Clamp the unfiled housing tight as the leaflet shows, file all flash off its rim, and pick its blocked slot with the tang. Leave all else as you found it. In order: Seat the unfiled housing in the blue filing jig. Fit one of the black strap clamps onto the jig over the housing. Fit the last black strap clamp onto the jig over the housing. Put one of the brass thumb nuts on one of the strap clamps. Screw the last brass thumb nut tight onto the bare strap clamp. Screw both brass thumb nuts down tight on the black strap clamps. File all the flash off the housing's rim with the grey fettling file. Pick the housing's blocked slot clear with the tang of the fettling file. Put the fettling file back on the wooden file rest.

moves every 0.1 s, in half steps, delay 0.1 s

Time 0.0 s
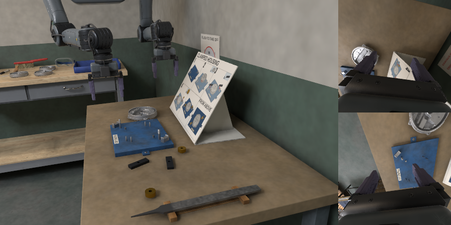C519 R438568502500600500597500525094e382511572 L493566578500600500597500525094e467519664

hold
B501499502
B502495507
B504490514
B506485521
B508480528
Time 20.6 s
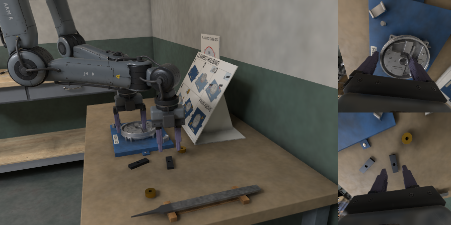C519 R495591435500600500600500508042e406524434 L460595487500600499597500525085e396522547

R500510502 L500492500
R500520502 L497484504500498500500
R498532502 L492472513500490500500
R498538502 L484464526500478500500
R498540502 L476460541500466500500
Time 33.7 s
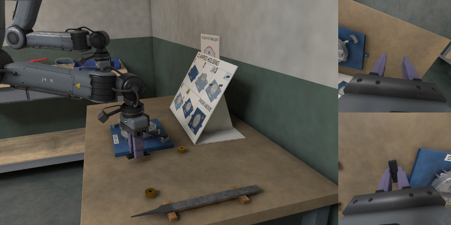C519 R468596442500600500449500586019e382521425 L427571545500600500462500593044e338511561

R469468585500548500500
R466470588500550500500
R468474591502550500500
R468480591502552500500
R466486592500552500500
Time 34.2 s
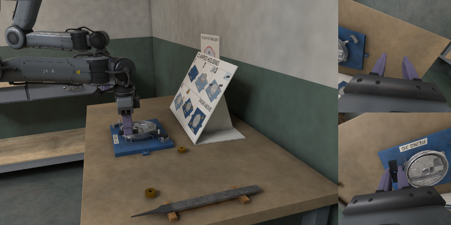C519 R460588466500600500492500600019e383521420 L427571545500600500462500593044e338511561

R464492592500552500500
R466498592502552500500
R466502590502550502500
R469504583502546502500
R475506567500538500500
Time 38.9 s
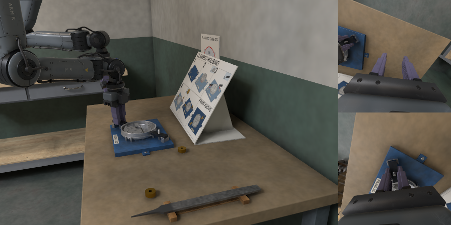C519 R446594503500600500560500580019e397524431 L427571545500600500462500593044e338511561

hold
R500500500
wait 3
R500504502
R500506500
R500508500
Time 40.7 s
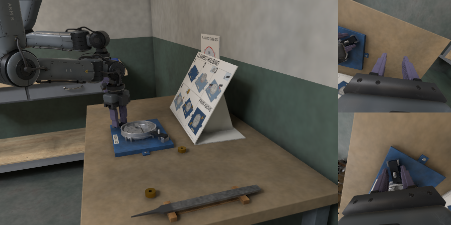C519 R446596503500600500560500580034e396524432 L427571545500600500462500593044e338511561

R507474493500498500500
R518468486500496500500
R536468472500490500500
R554472459500484500510
R568482444500480500500
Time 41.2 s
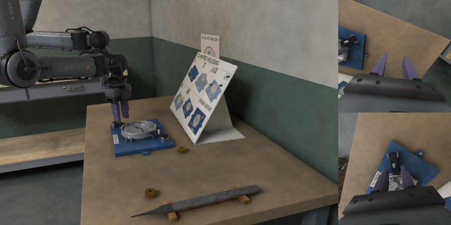C519 R452588498500600500555500584034e398524428 L427571545500600500462500593044e338511561

R577490437500476500500
R581492434498474500500
R581494434498474500500
R584498432500474498500
R584502432500476498500
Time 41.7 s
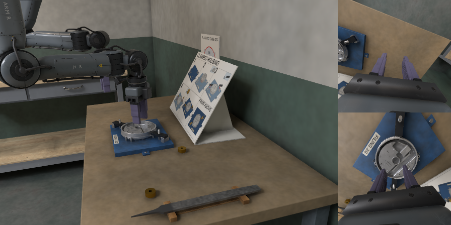C519 R471586482500600500536500593044e399524429 L427571545500600500462500593044e338511561

R583506434500476500500
R583508434500476500500
R579510436498476498500
R575514439498476498500
R561516450500480500500
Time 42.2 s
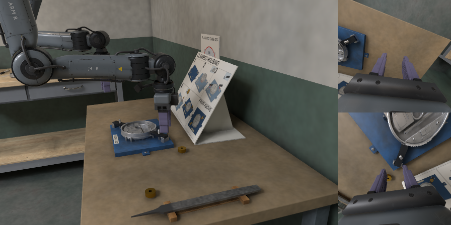C519 R494588464500600500513500599044e409523434 L427571545500600500462500593044e338511561

R547516464500486500500
R527514479
R511510489498498498500
R503506496
R500502498500500500500
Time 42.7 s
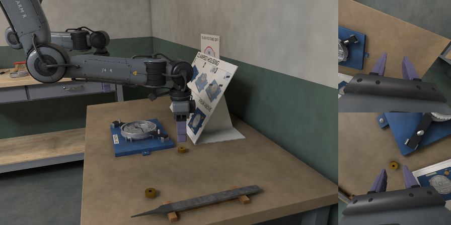C519 R505592455500600500501500600044e418522434 L427571545500600500462500593044e338511561

hold
hold
hold
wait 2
R500508500
R500516500
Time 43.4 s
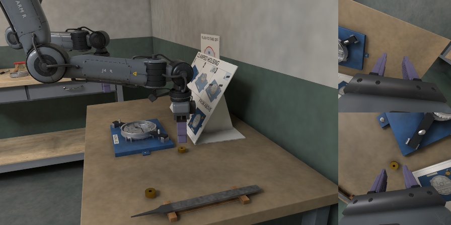C519 R505592455500600500501500600044e418522434 L427571545500600500462500593044e338511561

R500526500
R498534500
R498536498
R500534498
R500526500
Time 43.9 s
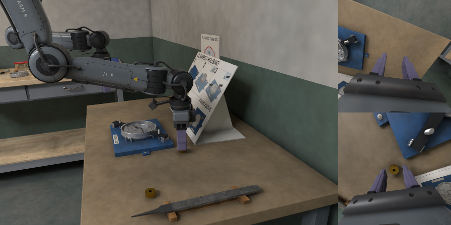C519 R505599454500600500501500600044e419522434 L427571545500600500462500593044e338511561

R500514500
R500506500
R500502500
hold
R500500500500498500460
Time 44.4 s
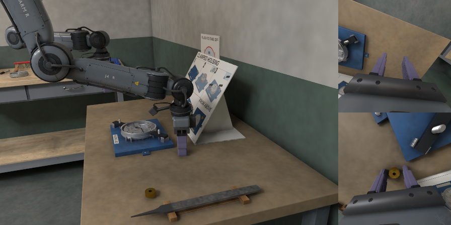C519 R505603454500600500501500600044e420522435 L427571545500600500462500593044e338511561

R500500500500498500460
R500500500500500500460
hold
R500500500500500500460
R500500500500500500472
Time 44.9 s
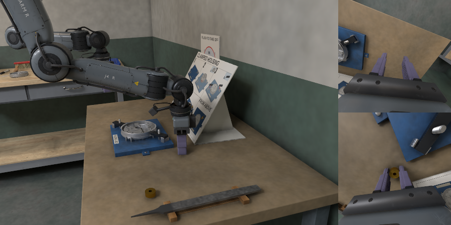C519 R505603454500600500501500600027e420522435 L427571545500600500462500593044e338511561

hold
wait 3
R500492500
R500484500
R500470500
R496460501
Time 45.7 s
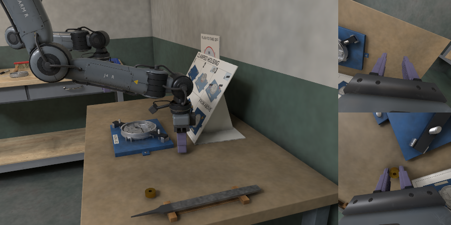C519 R505600454500600500501500600027e419522434 L427571545500600500462500593044e338511561

R487454510500502500500
R475454523
R457460537500504500500
R441468549500506500500
R430476557500506502500
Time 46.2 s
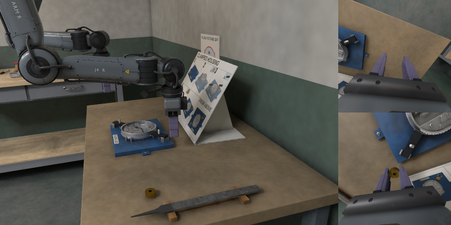C519 R497589461501600500503500600027e412523434 L427571545500600500462500593044e338511561

R425478563500506502500
R423480563500506500500
R423484563502506500500
R421492564502506502500
R421496566500508502500
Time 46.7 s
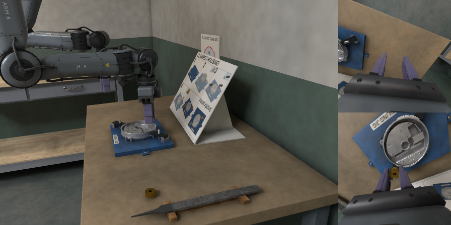C519 R476583478501600500509500600027e400524430 L427571545500600500462500593044e338511561

R423502565500508500500
R423506565500506500500
R423510565502506500500
R430512559502506500500
R441514547500504500500
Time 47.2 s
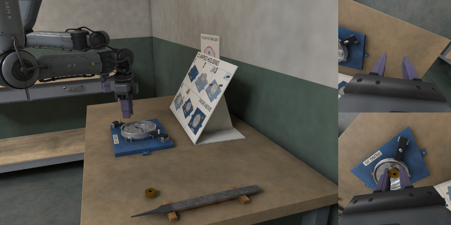C519 R454585496501600500516500599027e398524426 L427571545500600500462500593044e338511561

R459514535500504500500
R477512521
R489510511
hold
hold
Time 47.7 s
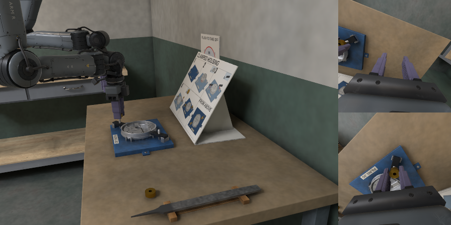C519 R446588503501600500518500598027e399524427 L427571545500600500462500593044e338511561

R500500500
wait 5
R500504498
R500506498
R500508500
R500508500
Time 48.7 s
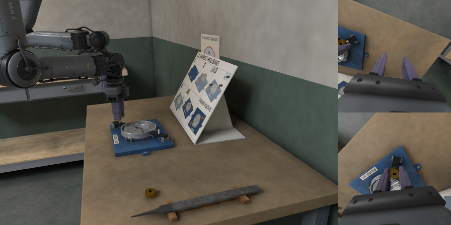C519 R446589503501600500518500598027e399524427 L427571545500600500462500593044e338511561

R500508500
R500510500
R500510500
R500508500
R500508500
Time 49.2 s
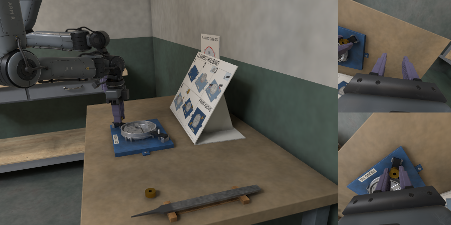C519 R446592503501600500518500598027e398524428 L427571545500600500462500593044e338511561

R500506500
hold
hold
R500502500500500500510
hold
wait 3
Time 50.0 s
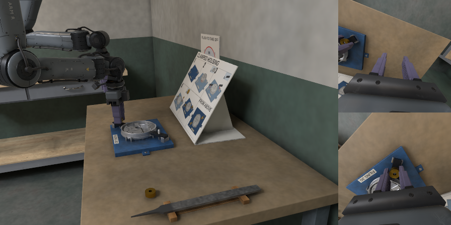C519 R446593503501600500518500598027e398524428 L427571545500600500462500593044e338511561

hold
hold
hold
R500496500
R500490502
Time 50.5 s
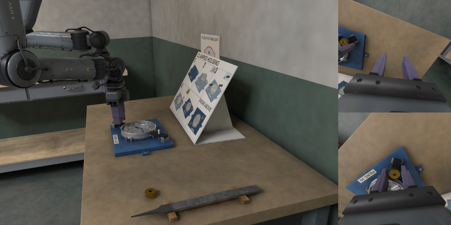C519 R446593503501600500518500598037e398524428 L427571545500600500462500593044e338511561

R500480498
R503468494
R506464483500496500500
R510466467500492500500
R517472446500488500500
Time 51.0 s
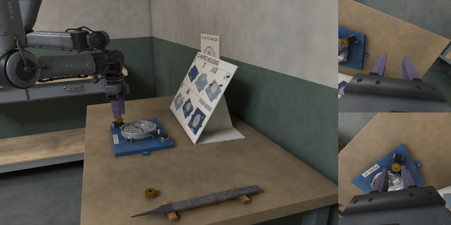C519 R447585499501600500515500599037e398523424 L427571546500600500462500593044e338511561

R526482427500484500500
R530490413500482502507
R530494407500480500500
R533496405500480500500
R533496405498480500500
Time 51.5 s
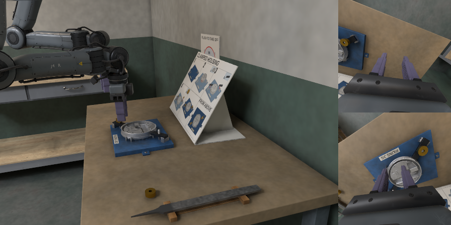C519 R454581478500600501499499600037e389522417 L427571545500600500462500593044e338511561

R533496405498480500500
R535496406498480500500
R533500405500480500500
R533504405500480500500
R533508405498480500500
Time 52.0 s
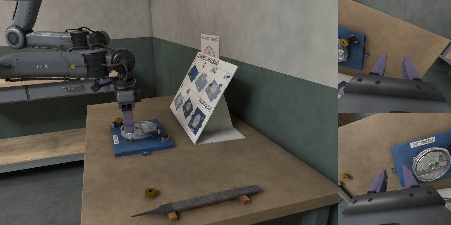C519 R464581451500600501480499598044e378520423 L427571545500600500462500593044e338511561

R535512406498480498500
R534514408498480500500
R532516407498480500500
R535516406500480500500
R533516405500480500500
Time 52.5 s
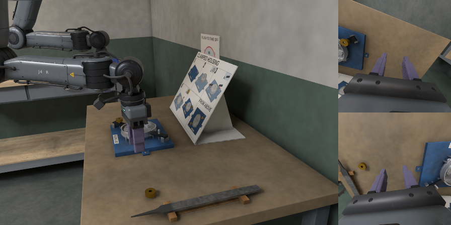C519 R472585425500600501461499592044e382521434 L427571545500600500462500593044e338511561

R532516409498482500500
R530518411498482500500
R526518423498484500500
R522520442498488500500
R513518463500492498500
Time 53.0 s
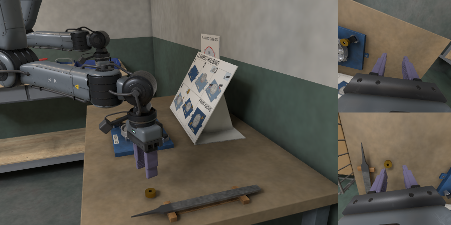C519 R480590401499600500446499584044e396524433 L427571545500600500462500593044e338511561

R507514481500496498500
R503508492
hold
R500500500
hold
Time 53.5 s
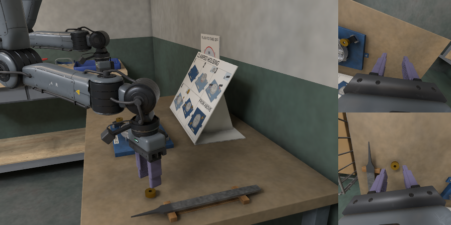C519 R482592397500600500444500583044e399524430 L427571545500600500462500593044e338511561

hold
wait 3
R500508500 L503500492500494500500
R500516500 L508500483500488500500
R500524500 L516500470500478500500
R500532500 L522500456500468500500
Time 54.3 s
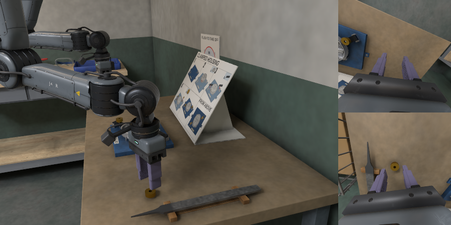C519 R482594397500600500444500583044e399524430 L427571544500600500458500591044e339512563

R500536500 L526500443500458500500
R500534502 L531500433500450500500
R500524500 L533504430498448500500
R500514500 L534510428498448500500
R500506500 L532518426498448500500
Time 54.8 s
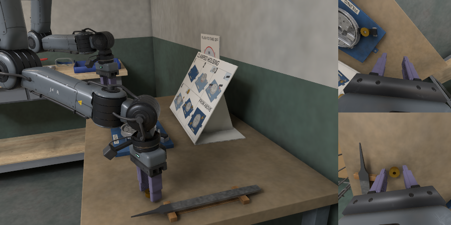C519 R482603397500600500444500583044e400524427 L435572528500600500425500566044e356518571

R500502500500500502500 L534524428500448500500
L531530431500450500500
L528532437498454500500
L521528450498464500500
L515524464498474500500
